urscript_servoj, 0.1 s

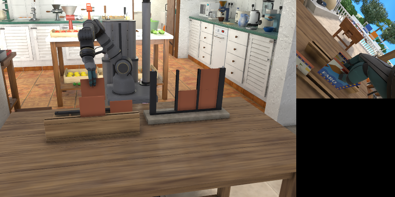R joints -81 -34 -88 96 -30 46 -6, 496 -178 981, 5 0 -100, 100 0 5, 3, tips 13 29 104, 20 45 105, 6 46 105. Torso joints 419. Base. Camera 1632 -156 1339, -92 18 -36, 19 98 1
servoj([-1.4161, -0.5984, -1.5428, 1.6765, -0.5294, 0.8035, -0.1043])
rq_move(244)
set_thumb([0.013, 0.029, 0.104])
set_index([0.020, 0.045, 0.105])
set_middle([0.006, 0.046, 0.105])
set_torso([0.419])
set_base([0.000, 0.000, 0.0000])

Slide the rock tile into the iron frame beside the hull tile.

servoj([-1.4185, -0.5013, -1.4255, 1.5181, -0.4532, 0.9903, -0.0634])
rq_move(255)
set_thumb([0.014, 0.040, 0.101])
set_index([0.018, 0.039, 0.103])
set_middle([0.005, 0.041, 0.103])
set_base([0.000, 0.000, 0.0001])
